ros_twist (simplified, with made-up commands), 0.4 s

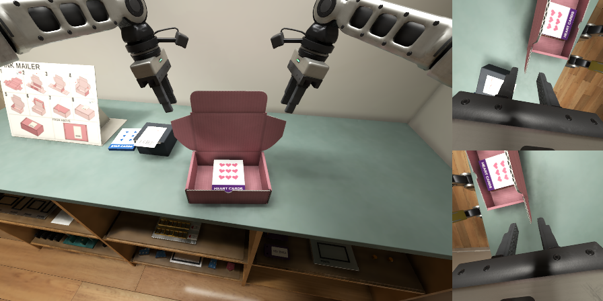R 565 -162 1051, -1 21 -98, 100 0 -1, 36. L 565 156 1052, -1 -21 -98, -100 0 1, 36. Base. Head 0 44. Camera 122 1 1297, 72 1 -69, 1 -100 0

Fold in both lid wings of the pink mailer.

right_twist: {linear: {x: 0.001, y: 0.018, z: -0.088}, angular: {x: 0.00, y: 0.00, z: 0.00}}
right_gripper: {position: 0.026}
left_twist: {linear: {x: -0.001, y: -0.018, z: -0.087}, angular: {x: 0.00, y: 0.00, z: 0.00}}
left_gripper: {position: 0.026}
cmd_vel: {linear: {x: 0.000, y: 0.000}, angular: {z: 0.000}}
head: {pan: 0.00, tilt: 0.00}
